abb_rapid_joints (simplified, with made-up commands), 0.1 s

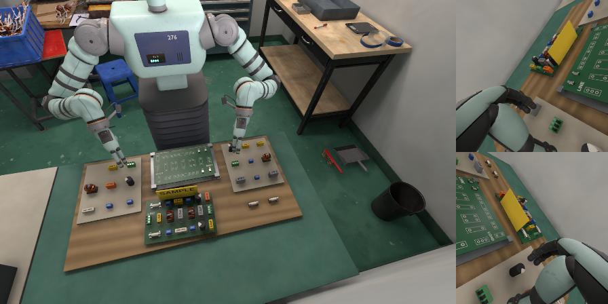R joints 16 46 -15 135 72 -106 63, 390 -215 128, 0 0 -100, 95 31 0, 61, tips 13 2 105, 20 74 106, 5 77 105. L joints 20 45 -17 130 72 -105 61, 414 211 128, -1 0 -100, -95 32 1, 60, tips 13 -2 105, 20 -74 106, 5 -77 105. Torso joints 312. Base. Camera 897 33 757, -57 17 -80, 23 97 5
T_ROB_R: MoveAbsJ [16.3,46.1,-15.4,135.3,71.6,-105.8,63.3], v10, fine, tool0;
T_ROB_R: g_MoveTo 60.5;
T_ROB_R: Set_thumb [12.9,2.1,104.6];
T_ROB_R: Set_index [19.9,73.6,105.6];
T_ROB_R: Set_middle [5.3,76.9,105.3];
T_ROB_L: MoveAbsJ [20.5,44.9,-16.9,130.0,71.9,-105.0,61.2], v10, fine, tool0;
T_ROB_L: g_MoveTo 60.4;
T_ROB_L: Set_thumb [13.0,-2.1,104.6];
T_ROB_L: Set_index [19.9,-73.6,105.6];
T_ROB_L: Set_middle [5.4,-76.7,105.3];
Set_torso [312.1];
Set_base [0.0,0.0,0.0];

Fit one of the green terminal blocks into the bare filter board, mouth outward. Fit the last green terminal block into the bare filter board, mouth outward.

T_ROB_R: MoveAbsJ [11.8,42.0,-19.5,137.0,60.3,-108.8,72.4], v200, fine, tool0;
T_ROB_R: g_MoveTo 39.7;
T_ROB_R: Set_thumb [12.9,14.1,104.6];
T_ROB_R: Set_index [19.9,62.6,105.6];
T_ROB_R: Set_middle [5.3,64.9,105.3];
T_ROB_L: MoveAbsJ [19.9,38.9,-20.3,125.9,60.2,-106.2,67.9], v300, fine, tool0;
T_ROB_L: g_MoveTo 39.6;
T_ROB_L: Set_thumb [13.0,-14.1,104.6];
T_ROB_L: Set_index [19.9,-62.6,105.6];
T_ROB_L: Set_middle [5.4,-64.7,105.3];
